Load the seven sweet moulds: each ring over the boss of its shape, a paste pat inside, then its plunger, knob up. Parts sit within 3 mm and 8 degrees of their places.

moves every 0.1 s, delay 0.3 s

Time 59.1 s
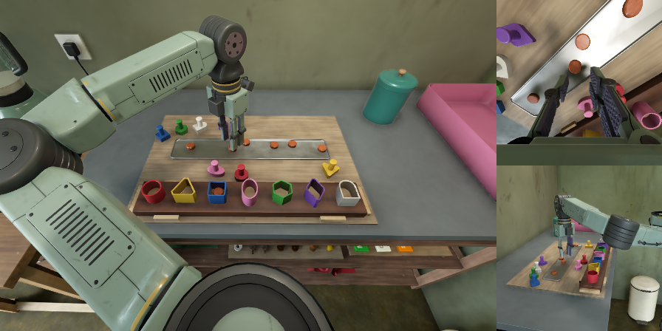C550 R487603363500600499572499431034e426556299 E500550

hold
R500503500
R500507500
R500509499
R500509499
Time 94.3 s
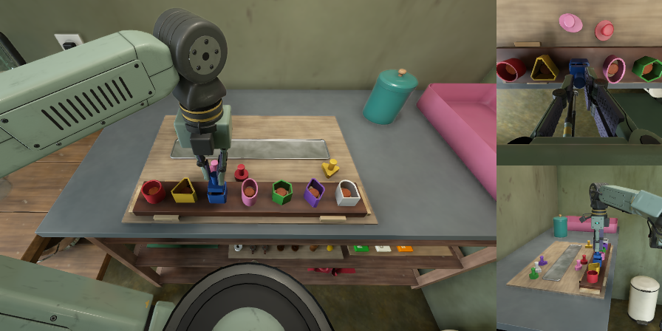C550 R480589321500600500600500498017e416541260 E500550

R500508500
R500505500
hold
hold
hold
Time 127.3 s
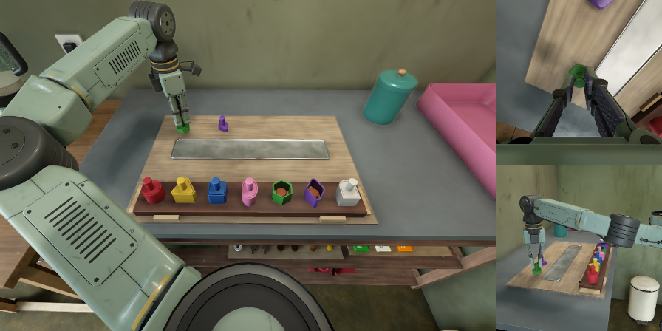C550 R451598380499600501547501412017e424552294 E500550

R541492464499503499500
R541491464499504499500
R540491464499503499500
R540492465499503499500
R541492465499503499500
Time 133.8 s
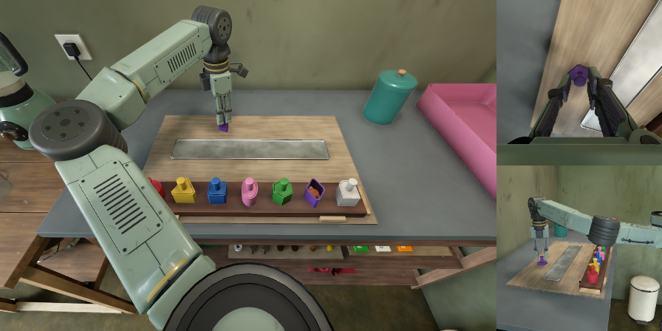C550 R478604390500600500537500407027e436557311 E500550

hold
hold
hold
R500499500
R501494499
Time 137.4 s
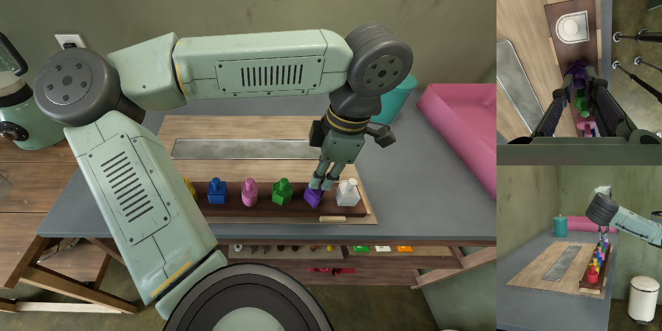C550 R537593320500600500484500401017e447541315 E500550

hold
R500500500500500500509
hold
hold
hold
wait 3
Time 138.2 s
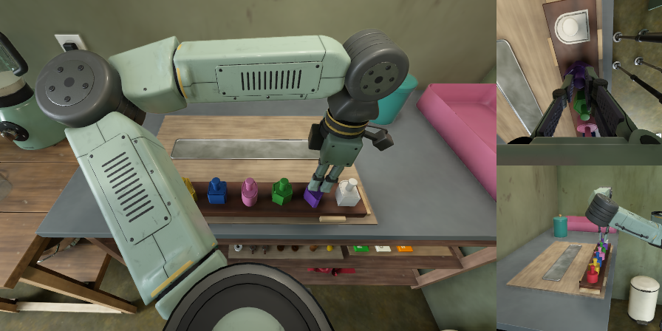C550 R537594320500600500484500401017e447542315 E500550

hold
R500496500
R500490500
R500479501
R500467502
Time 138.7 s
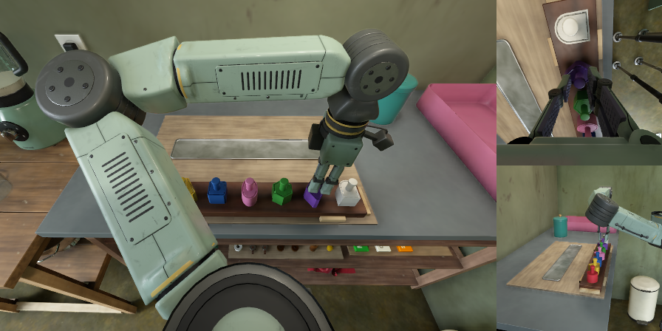C550 R537593320500600500484500401026e447541315 E500550

R500458508500500500534
R500456517
R501459527
R501464534
R501473533
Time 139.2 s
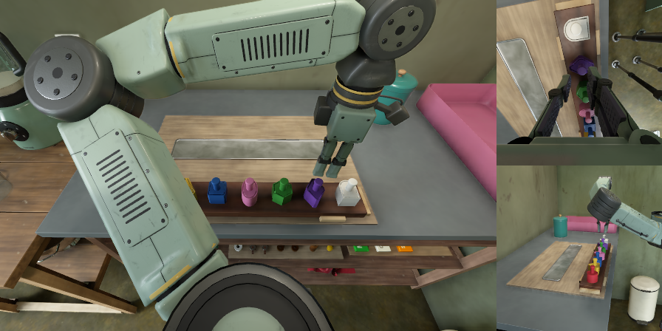C550 R537576323500600500484500401030e449536313 E500550

R500483526
R500492516
hold
hold
R500500500
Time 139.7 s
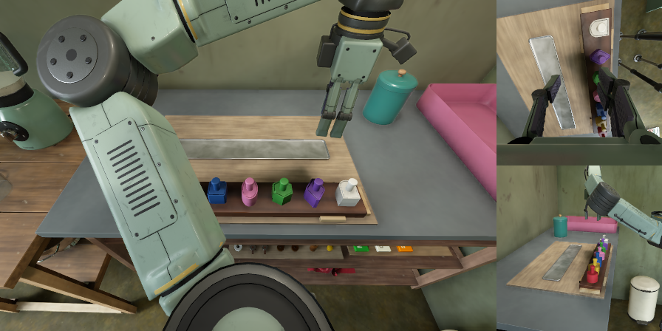C550 R537564337500600500484500401060e455532315 E500550

hold
hold
hold
hold
hold
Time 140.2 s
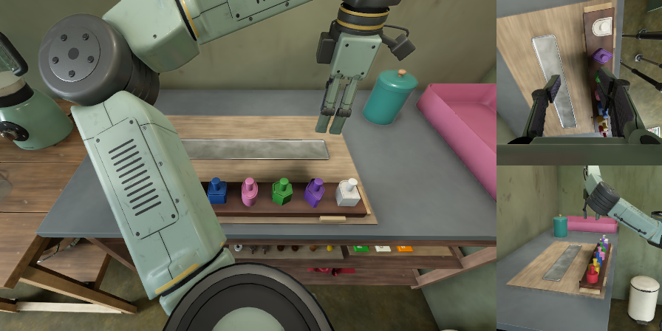C550 R537564338500600500484500401060e455532315 E500550

hold
hold
hold
hold
hold
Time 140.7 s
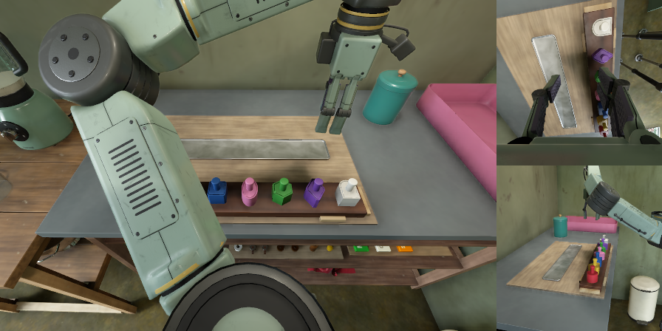C550 R537564338500600500484500401060e455532315 E500550

done
